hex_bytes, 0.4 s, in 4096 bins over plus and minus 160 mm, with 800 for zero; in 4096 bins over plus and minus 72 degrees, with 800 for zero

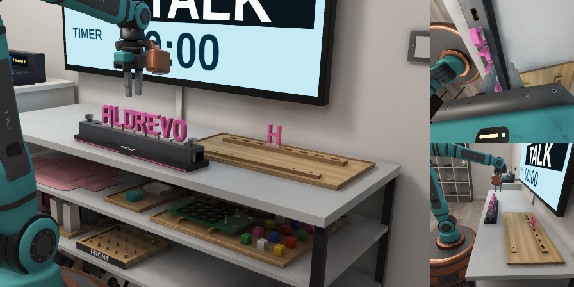R -240 247 1529, -1 100 0, 63 0 78, 28. Base. Camera 416, 1 25 97, 100 -3 0

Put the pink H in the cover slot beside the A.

3A5AE37E87FC7FF7EDBFB800800800
